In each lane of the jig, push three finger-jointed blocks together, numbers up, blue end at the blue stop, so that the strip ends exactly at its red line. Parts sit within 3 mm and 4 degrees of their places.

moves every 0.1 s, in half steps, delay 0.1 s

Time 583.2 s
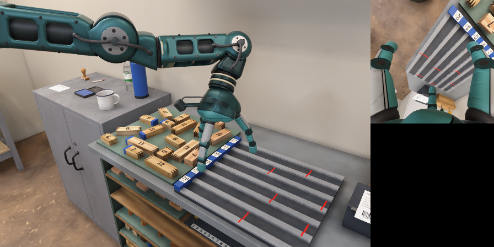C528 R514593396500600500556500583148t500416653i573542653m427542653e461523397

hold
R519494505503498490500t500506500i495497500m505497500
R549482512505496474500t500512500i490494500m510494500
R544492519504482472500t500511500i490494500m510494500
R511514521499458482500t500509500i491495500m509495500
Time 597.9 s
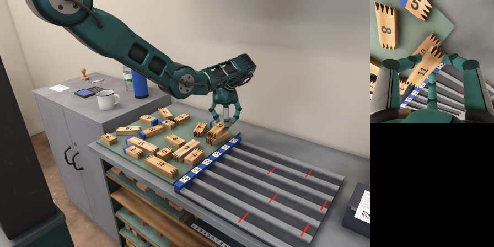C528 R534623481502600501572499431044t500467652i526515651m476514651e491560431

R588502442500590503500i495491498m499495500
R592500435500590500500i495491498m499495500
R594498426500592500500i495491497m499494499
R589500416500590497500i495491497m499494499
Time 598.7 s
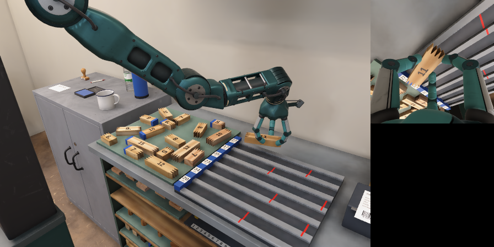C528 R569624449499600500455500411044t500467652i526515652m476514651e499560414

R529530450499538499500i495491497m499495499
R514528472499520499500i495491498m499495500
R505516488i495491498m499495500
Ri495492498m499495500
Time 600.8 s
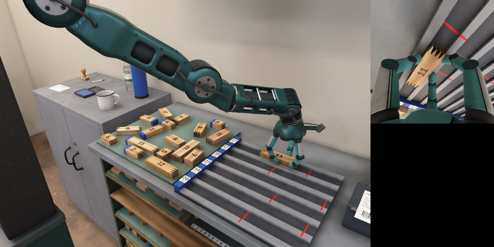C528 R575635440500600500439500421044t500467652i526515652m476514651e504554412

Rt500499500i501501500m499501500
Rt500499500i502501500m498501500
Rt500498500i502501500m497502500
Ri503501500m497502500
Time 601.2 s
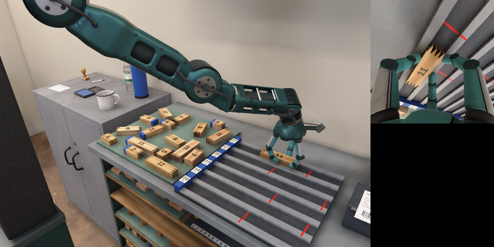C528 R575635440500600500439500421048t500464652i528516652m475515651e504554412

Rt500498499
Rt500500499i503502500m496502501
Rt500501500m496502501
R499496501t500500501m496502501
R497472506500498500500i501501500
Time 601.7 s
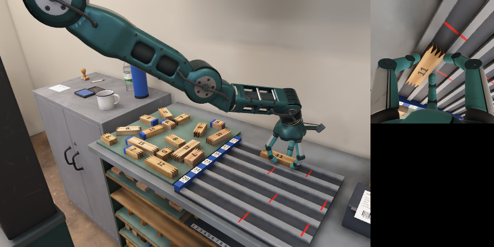C528 R575635440500600500439500421055t500463652i531518652m470517652e504555412

R492448515500494500500m498501500
R477442549500482500500
R459454587500468500500
R446472610501458499500
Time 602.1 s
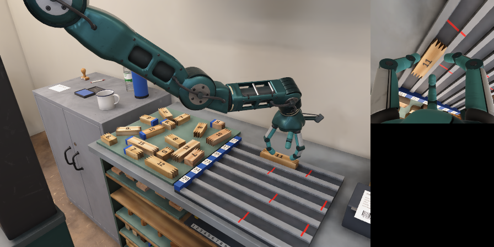C528 R572626447501600500446501416058t500463653i532518652m468519652e499560415

R440488613501456499500
R435496614500456500500
R430498610500454500500
R421500604503454500500
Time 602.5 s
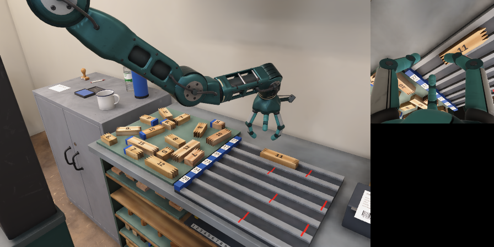C528 R559623470501600500475501403058t500463653i532518652m468519652e494560425

R417500600503454500500
R411500598501454499500
R407498594501454499500
R402500587500454500500
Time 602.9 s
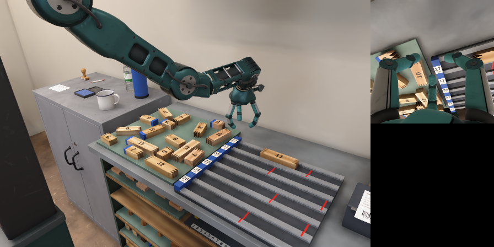C528 R541623491502600502509502400058t500463653i532518652m468519652e488560435

R399500581500452500500
R396500576501452499500
R393500570501452499500
R387500565501452499500
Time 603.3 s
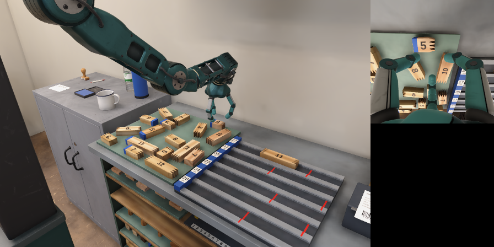C528 R520623508503600503542501409058t500463653i532518652m468519652e480560443

R383498561500452500500
R379500552499450499500
R379500547500450497500
R377500540501450499500
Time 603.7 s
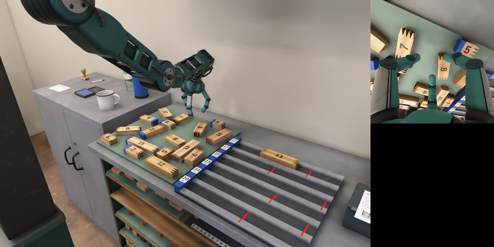C528 R496623520503600503571500430058t500463653i532518652m468519652e470560451

R374500534501450499500
R374500526499450499500
R376504520499450499500
R389508512499454499500
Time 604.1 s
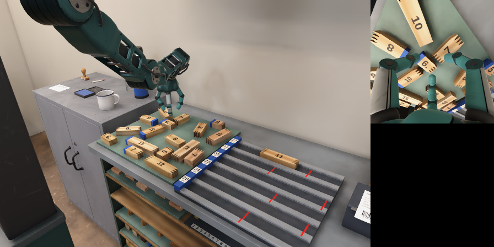C528 R470623526504600504591498460058t500462653i532518652m468519652e459560456

R405516506500460497500
R434524502500472500500
R459530501500484500500
R482520499500492500500
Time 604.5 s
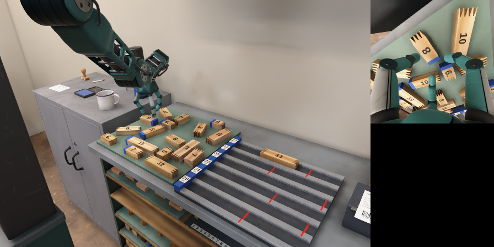C528 R452627528504600505599497484058t500462653i532518652m468519652e452560459

hold
hold
hold
R500510503t500498500i502501500m499501500
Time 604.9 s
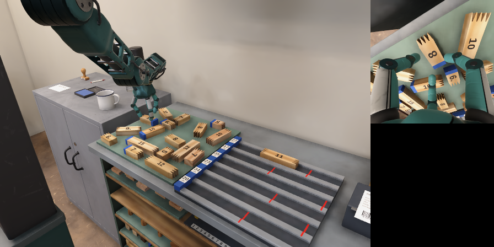C528 R451629528504600505599497486058t500462653i532518652m468519652e451559459

R500520506500502503500
R500526506
R501526501
R500522500
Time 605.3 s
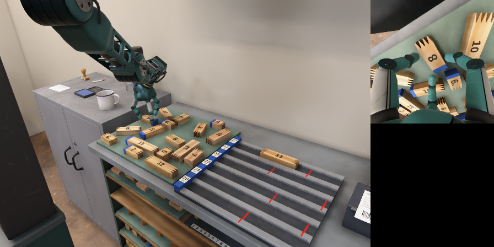C528 R450634528503600505599498486061t500461653i534519652m467519652e452556462

R500514500
R500506500
hold
hold
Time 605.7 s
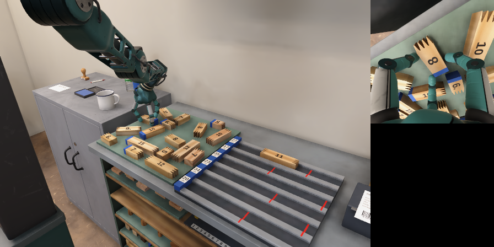C528 R450636528503600505599498486061t500461653i534519652m467519652e452555463

Rt500503500i498499500m502499500
Rt500509500i493496500m507496500
Rt500512500i490494500m510494500
Rt500503499i497498499m504498499
Rt500505498i493496498m507496498
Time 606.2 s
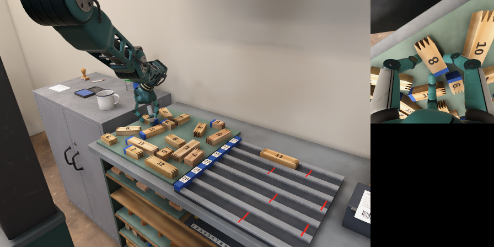C528 R450636528503600505599498486048t500469653i529517653m473516653e452555463

Rt500507497i488493496m510495496
R500494500i488493496m509495497
R500468506503500500500i489494496
R508440510507494498500
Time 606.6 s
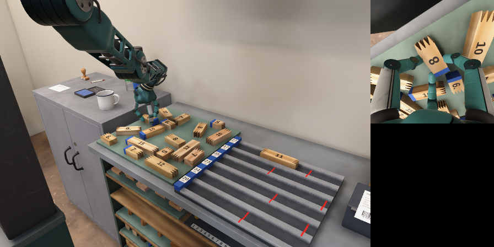C528 R450634529503600506599498486044t500471651i529517652m476514651e452557461

R535422513518472489500
R570422512527448482500
R597436512534434471500
R614452512534428463500
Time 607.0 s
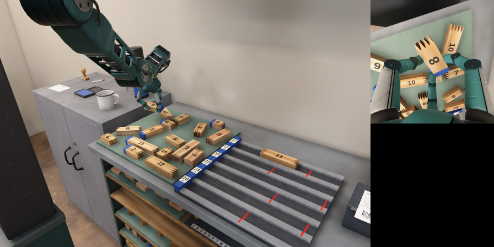C528 R463618532510596526598486515043t500472651i530517652m476514651e455561457

R622466503526428456500
R627472491518430454500
R628480475508432450500
R627486464498436449500
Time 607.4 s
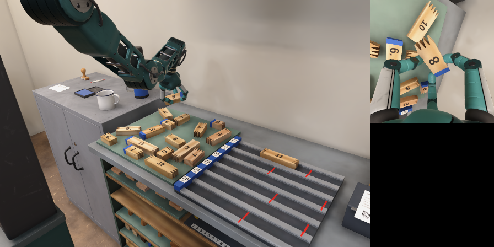C528 R489612531521586547569453555043t500472651i530517652m476514651e463561454

R622492449488438451500
R619496438479440454500
R611502425473440459500
R605506420466440463500
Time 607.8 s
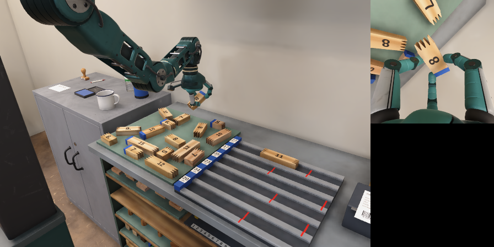C528 R514611519527584547522447582043t500472651i530517652m476514651e469562450

R598510410459436468500
R592512405453434474500
R579520399450430484500
R566526395447426493500
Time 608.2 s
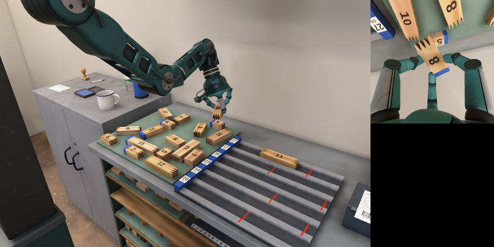C528 R533614498523592531472475593043t500472651i530517652m476514651e475563445

R552530396448424504500
R542532400451424512500
R534534409457422518500
R529532421466422520500
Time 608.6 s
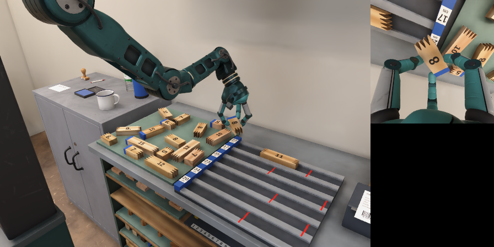C528 R542620477505600506427500568043t500472651i530517652m476514651e480564439

R533524446478426515500
R540520468489432509500
R533528484496448504500
R524534492500466500500
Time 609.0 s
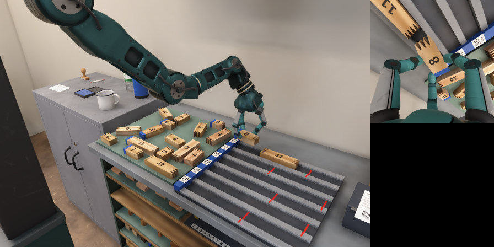C528 R549626468496600495404498527043t500472651i530517652m476514651e483564434

R511524497501484499500
hold
R499500501500500500500
hold
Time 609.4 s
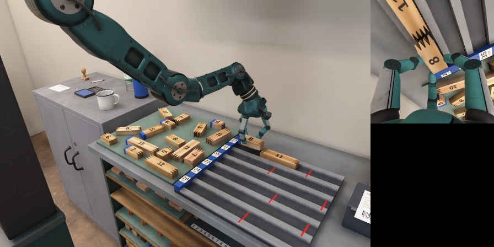C528 R551629468497600495402498520043t500472651i530517652m476514651e484565433

hold
R500508500
R497520500
R497526500
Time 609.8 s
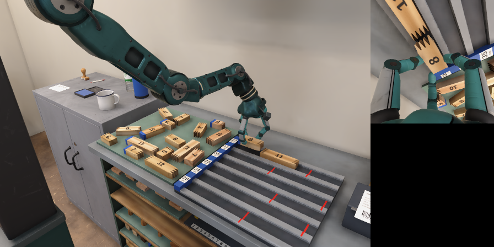C528 R550631468497600495402498520043t500472651i530517652m476514651e484564434

R500526500
R500520500
R500514500
hold
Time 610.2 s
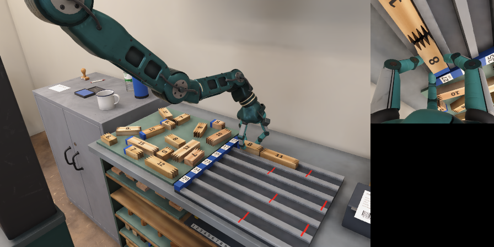C528 R550635468497600495402498520043t500472651i530517652m476514651e484564434

R500502500
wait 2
R500500500t500503499i490494497m505497498
Rt500498500i495497499m499500500
Rt500493501i501500500m494504501
Rt500491501i503502500m492505501
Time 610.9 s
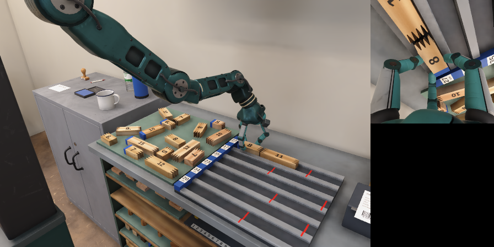C528 R550636468497600495402498520047t500469652i530517652m475515651e485563434

Rt500492501m491505501
Rm495503501
Rt500499500
Rm500500501
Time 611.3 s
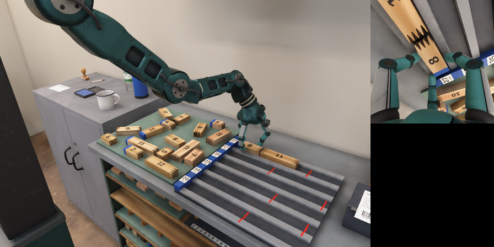C528 R550636468497600495402498520060t500462652i533519652m467519653e485563434

R497484503m501500500
R492454506
R466438520501502499500
R427446542501504496500
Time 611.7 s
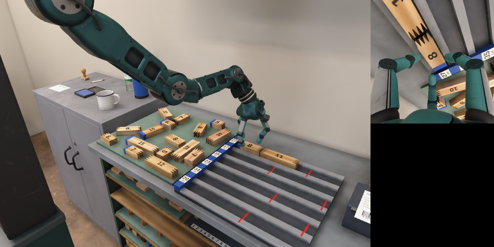C528 R548628470497600496402498521059t500462652i533519652m467519653e481566434

R394466557501506496500
R377482561500506497500
R370494554500506497500
R366500543501506496500
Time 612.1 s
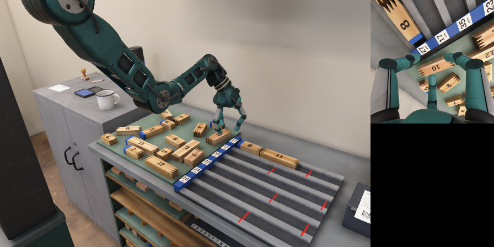C528 R524623481501600496403502525059t500462652i533519652m467519653e467573436

R364502531501506496500
R364502522503506497500
R370504512503506497500
R384512503501506499500
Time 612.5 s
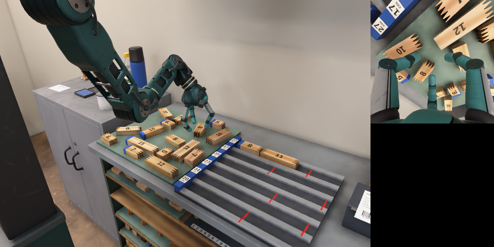C528 R496623486505600498404505529059t500462652i533519652m467519653e452579433

R408522497500504497500
R439530496
R466528496500502500500
R486516498
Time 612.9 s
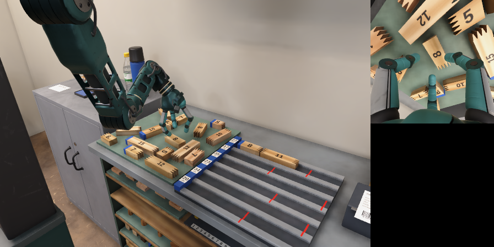C528 R482628486507600498405507531059t500462652i533519652m467519653e445582429

hold
hold
R503508500t500499500i501501500m499501500
R501518499500500503500
R501524499
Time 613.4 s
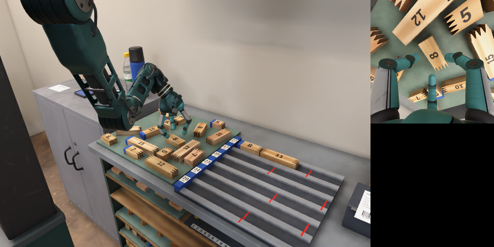C528 R482630486506600498405506531060t500462652i533519652m467519653e445582429

R500526500t500499500
R500522500
R500516500
R500508500
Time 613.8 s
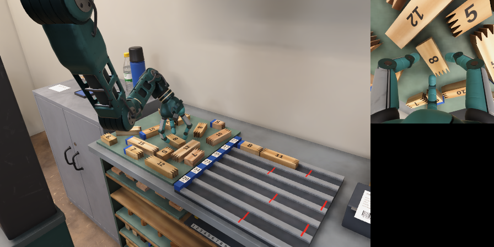C528 R482635486505600498405505531061t500461652i534520652m466519653e445582428

hold
hold
hold
Rt500505500i495497500m505497500
Rt500511500i491495500m510494500
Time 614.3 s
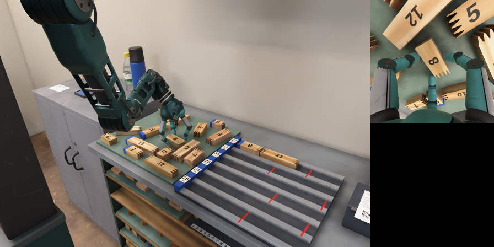C528 R482636485505600498405505531060t500462652i533519652m467519653e445582428

Rt500502499i497498499m504498499
Rt500505499i493496498m508496498
Rt500507498i489494496m510494496
Rt500508498
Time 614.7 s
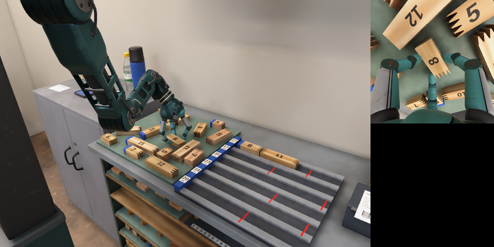C528 R482636485505600498405505531047t500468652i529517652m474515652e445582428

R500482500t500507498i488493497m509495497
R503450500
R530430503500498500500
R575432506
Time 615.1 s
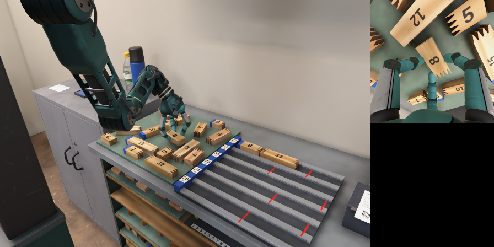C528 R484627486505600499405505531041t500473650i529517653m478513651e446581429

R614446506500496500500i488493496
R635464501
R638474491499496499500
R636478481499496499500
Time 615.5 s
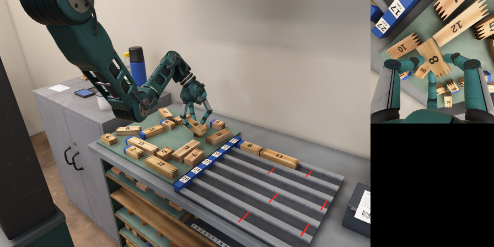C528 R509619486505600498404505529041t500473650i529517653m478513651e459576435

R635478471501496499500
R633478461501496499500
R629478453501496499500
R626480444500496497500
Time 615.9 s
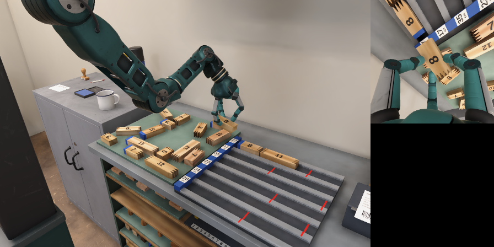C528 R537614478505600498404505526041t500473650i529517653m478513651e474570436

R623482436500496497500
R620480431500496500500
R614480422500496500500
R609480416501496499500
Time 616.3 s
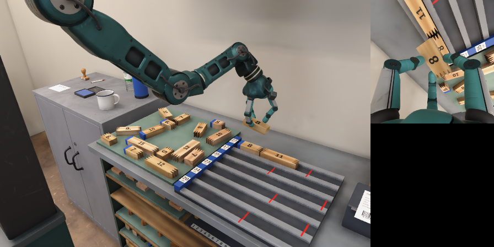C528 R562610464504600498403505523041t500473650i529517653m478513651e489562432

R602482409500496497500
R599480403
R588482407501498499500
R575484411501498499500
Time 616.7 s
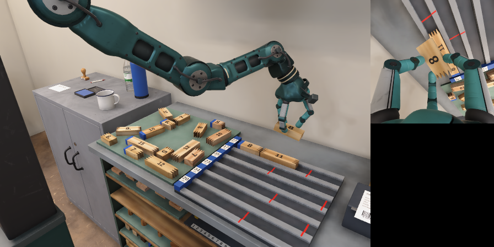C528 R583606445505600499402505521041t500473650i529517653m478513651e502552423

R559486424
R542488439499498499500
R525492461
R510496483
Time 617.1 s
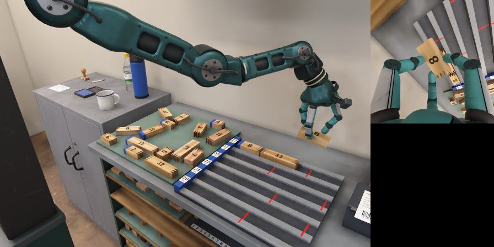C528 R592604431505600499402505519041t500473650i529517653m478513651e509545417

R503500497
hold
hold
R499504501
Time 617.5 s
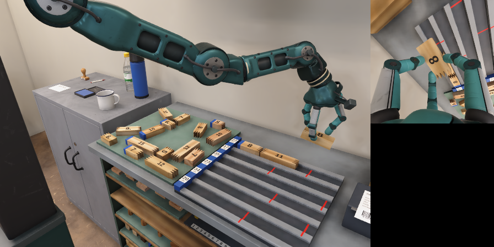C528 R593604431505600498402506519041t500473650i529517653m478513651e509545417

R499514501e499518499
R500530500e500534500
R500546500e500546500
R501556501e500546500
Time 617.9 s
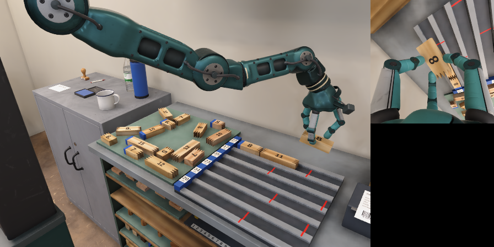C528 R592610431505600498402506519041t500473650i529517653m478513651e509551417

R500556500e500546500
R500548500e500546500
R500546500e499546499
R500544500e499546499
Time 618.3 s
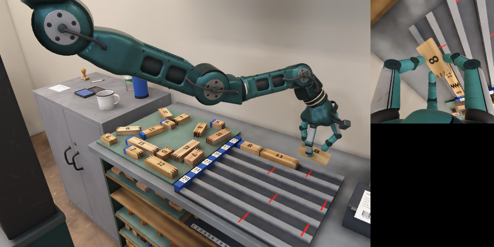C528 R593621431505600498402506519041t500473650i529517653m478513651e509560417

R500542500e499546499
R500534500e499548499
R500520500e499532499
hold
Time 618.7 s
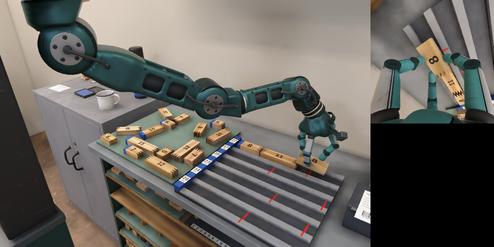C528 R593629431505600498402505520041t500473650i529517653m478513651e509569417

hold
hold
hold
R500502500
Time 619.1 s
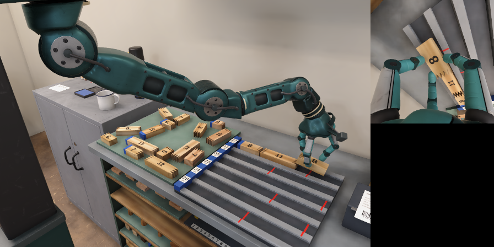C528 R593628431505600499402506519041t500473650i529517653m478513651e509569417

R500512500
R501520501
R500526500
R501528501
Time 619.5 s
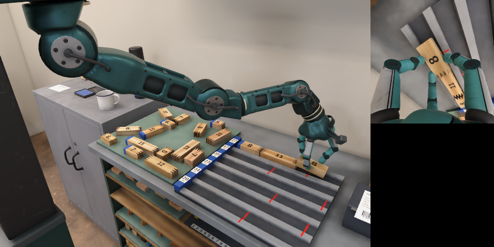C528 R593631431505600498402506519041t500473650i529517653m478513651e509568417

R500528500
R497524500
R489522506
R479522514
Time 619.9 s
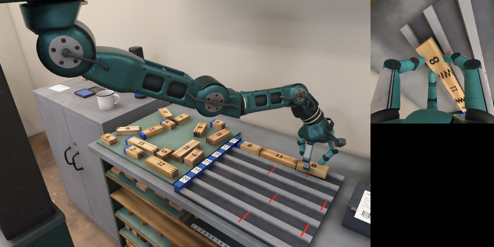C528 R593634431507600499402507519040t500474650i531518653m480512650e509568418

R474518520
R474504522
R471504523
R473504521
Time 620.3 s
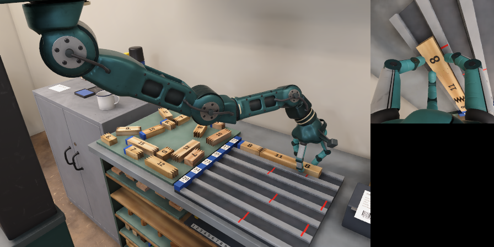C528 R588635435506600499402506520039t500474650i531518653m480511649e505574419

R474506520
R475506518
R478504515
R482504514
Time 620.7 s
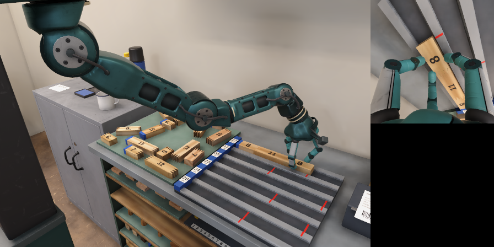C528 R584635439506600499402506520039t500474650i531518653m480511649e501578420

hold
R493506505
hold
hold
